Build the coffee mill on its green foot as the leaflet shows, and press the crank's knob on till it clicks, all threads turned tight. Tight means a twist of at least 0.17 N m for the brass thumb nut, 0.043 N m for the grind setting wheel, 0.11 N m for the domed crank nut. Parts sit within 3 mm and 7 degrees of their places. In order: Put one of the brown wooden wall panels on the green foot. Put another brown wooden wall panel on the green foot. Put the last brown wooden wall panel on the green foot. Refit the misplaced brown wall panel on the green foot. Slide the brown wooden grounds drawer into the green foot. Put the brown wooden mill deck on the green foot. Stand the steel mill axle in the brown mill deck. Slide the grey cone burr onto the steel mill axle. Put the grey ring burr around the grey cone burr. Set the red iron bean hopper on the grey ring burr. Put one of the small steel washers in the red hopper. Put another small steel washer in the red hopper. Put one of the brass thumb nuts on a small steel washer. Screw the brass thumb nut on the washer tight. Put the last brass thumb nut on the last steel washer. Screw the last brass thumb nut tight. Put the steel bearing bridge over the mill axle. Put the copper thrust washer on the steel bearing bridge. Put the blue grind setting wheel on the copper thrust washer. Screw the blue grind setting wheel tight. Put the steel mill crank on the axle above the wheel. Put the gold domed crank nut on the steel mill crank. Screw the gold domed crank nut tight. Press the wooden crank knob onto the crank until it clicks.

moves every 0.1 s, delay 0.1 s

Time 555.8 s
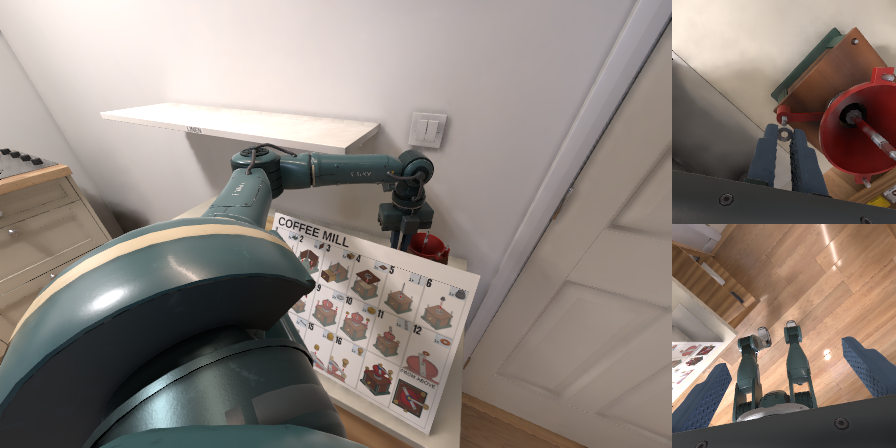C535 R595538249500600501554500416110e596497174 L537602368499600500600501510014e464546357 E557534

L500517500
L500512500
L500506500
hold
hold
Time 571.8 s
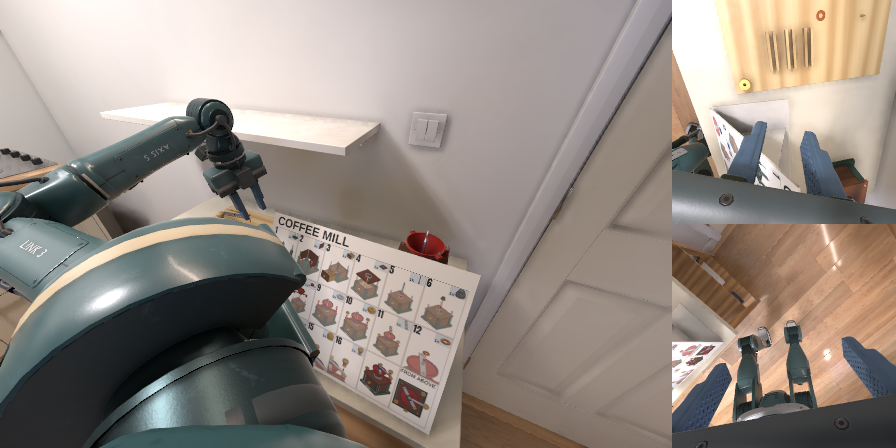C535 R595538249500600501554500416110e597497174 L449580374513599509568484571035e401546310 E557534

L482551492493496503500e497508491
L487552490493495503500e498505494
L489553489493495502500e499505496
L491553489495495502500e500504499
L494552489496495502500e500507499
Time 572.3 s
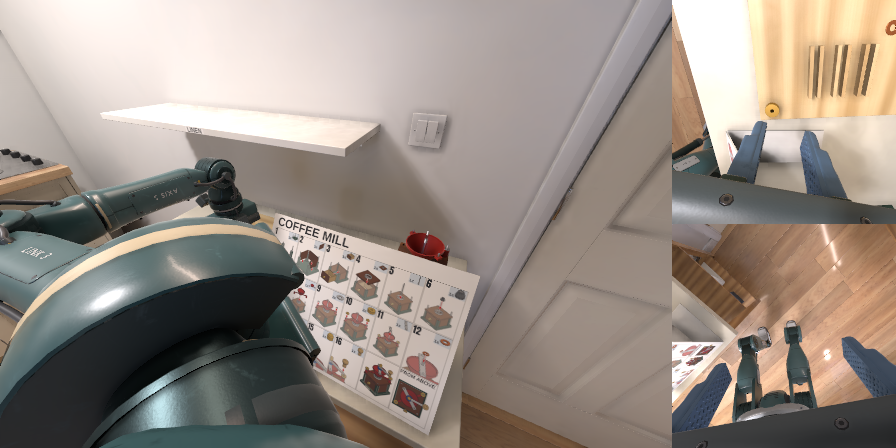C535 R595539249500600501554500416110e597498174 L440609369509600496563497578035e400549306 E557534

L500546489497497501500
L506538490499498500500
L512528491
L515517492
L511508495
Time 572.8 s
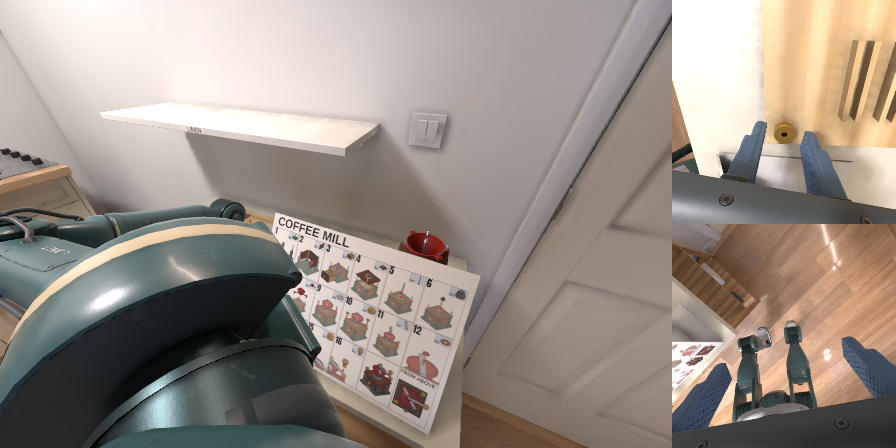C535 R595539249500600501554500416110e597497174 L443630364507600494559501580035e400551307 E557534

hold
hold
hold
L500500500
L500501500e500504499
L502508499
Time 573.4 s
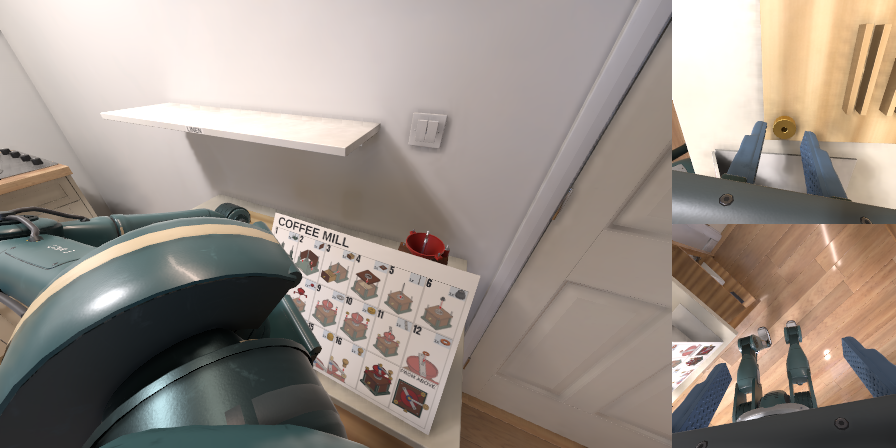C535 R595539249500600501554500416110e597497174 L444631363507600494559501580035e401551308 E557534

L505515498500500501500
L504516499
L501513500
L500507500
hold
